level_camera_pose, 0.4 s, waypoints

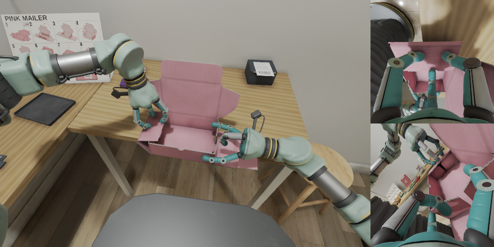R 82 443 342, -96 3 27, 8 98 18, 96, tips 0 27 98, 65 36 146, -58 33 150. L -106 454 424, 19 98 -1, -32 7 95, 41, tips 0 31 148, 24 -12 147, -24 -14 147. Base. Head 8 48. Camera 1339, 0 75 67, 100 0 0
R520611336404503527508598518096t500500500i500500500m500500500 L473613356519598499468507595041t500500500i500500500m500500500 B500500500 E500500

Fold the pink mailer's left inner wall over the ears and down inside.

R521612336404503527508598515100i499513498m502500500 L472609355519598499468507595045t500497499i507493503 E504499
